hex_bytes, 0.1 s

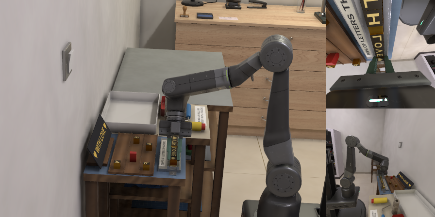R 73 871 1637, -2 84 -55, 100 0 -4, 21. Base. Camera 1711, 2 39 92, 100 -4 0

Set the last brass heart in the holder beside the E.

80180B809800800800B2E800800800
